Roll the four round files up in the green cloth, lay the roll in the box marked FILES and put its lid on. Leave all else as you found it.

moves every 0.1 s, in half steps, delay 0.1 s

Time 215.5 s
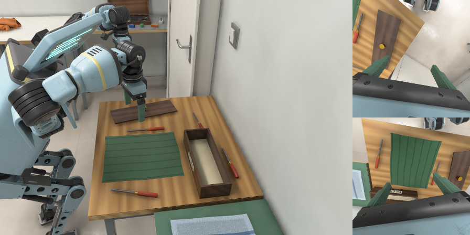C536 R466642454500600499450500586110e409601404 L439642559501600500450500587110e381614603

hold
R500496500 L500496500e504504501
R498484500e510498490 L498484500e512510500
R498470500e515492485 L498470500e516506499
R498458498e512478488 L498458498e513494494
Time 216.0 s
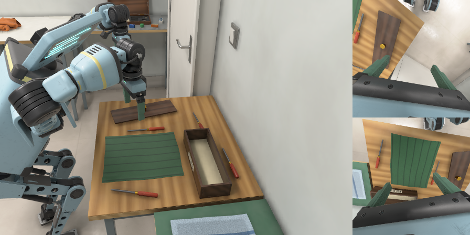C536 R466638454500600500450500586110e411600402 L439639559501600500450500587110e383615602

R498450500e507468493 L498450500e511484488
R500446500500500498500e507464497 L498446500e505472487
R502454500e505464497 L500454500e498464489
R500458500e502462498 L502460500e495460493
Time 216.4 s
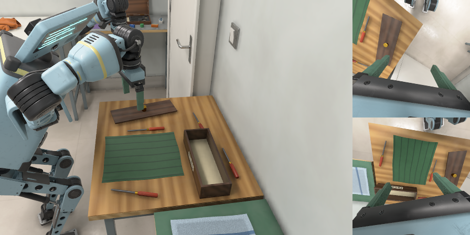C536 R466627454501600500450501586110e412593401 L439628559501600500450500587110e384609600

R500462500e504464499 L502462500e495460493
R500458500e504464501 L500458500e495458493
R500458500e504462501 L500458500e495458493
R500460500e504462501 L500460500e495460495
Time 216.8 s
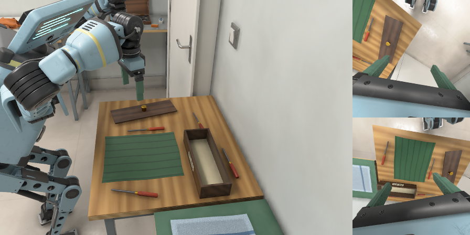C536 R466618454501600500450501586110e413585401 L439619559501600500450500587110e383600598

R502460500e504462501 L502460500e495458493
R502460500e504462501 L502458500e495458493
R502462500500500502500e506464499 L502464500e494460497
R502472500e507468497 L502472502e496466501
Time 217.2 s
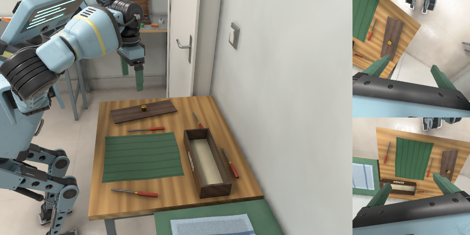C536 R466611454501600500450501586110e413579401 L439611559501600500450500587110e382593597

R502488502e507484497 Le497482504
hold
hold
hold
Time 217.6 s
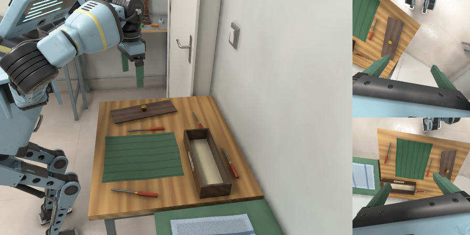C536 R467608454500600500450500586110e415575401 L439609559500600500450500587110e382589597

hold
hold
B501498498
B504494492
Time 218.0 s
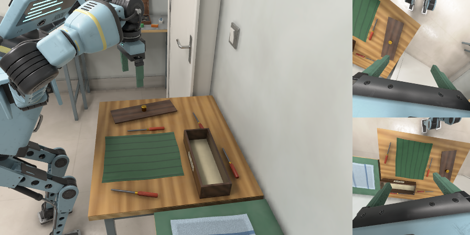C536 R466608454500600500450500586110e415575400 L440609559501600500450500587110e382589597

B508488485
B512481477
B516476471
B518471465
